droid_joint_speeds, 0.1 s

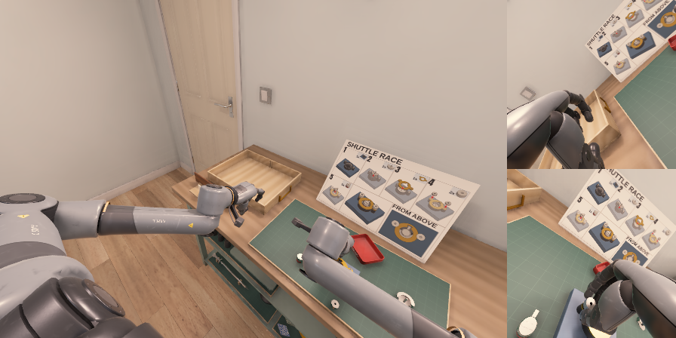R joints 49 26 -70 103 19 -98 100, 543 10 875, -1 0 -100, 93 -37 -1, 17, tips 17 29 124, 25 63 125, 6 62 125, -13 40 67. L joints 8 85 -39 122 4 -34 72, 558 304 926, 34 6 -94, -92 21 -32, 20, tips 17 -21 108, 26 -72 109, 6 -44 75, -13 -40 66. Torso joints 667. Camera 127 44 1439, 71 41 -57, 50 -87 0

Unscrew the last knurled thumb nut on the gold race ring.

[0.04, 0.48, -0.08, 0.32, 0.15, 0.89, -0.99, 1.00, 0.011, 0.165, -0.068, -0.012, -0.076, -0.034, 0.000, -0.077, -0.044, 0.000, 0.000, -0.020, 0.00, 0.01, 0.01, 0.00, 0.01, 0.01, 0.00, 0.79, 0.000, 0.000, 0.000, 0.000, 0.000, 0.000, 0.000, 0.000, 0.000, 0.000, 0.000, 0.000, -0.005]
